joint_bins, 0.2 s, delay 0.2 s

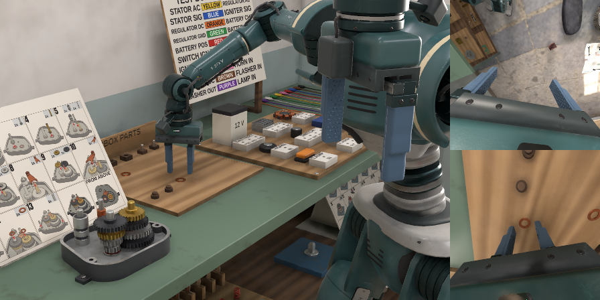R joints 76 96 -105 106 -97 62 -49, 298 -505 43, 0 0 -100, 88 -48 0, 41. L joints 0 123 13 94 124 -99 11, 363 447 417, 0 0 -100, 0 100 0, 110. Torso joints 461. Base. Camera 696 994 635, -31 -89 -33, -95 33 0

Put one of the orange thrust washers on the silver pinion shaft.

125 125 126 126 127 123 129 94 128 128 128 128 128 128 128 255 128 128 128 128
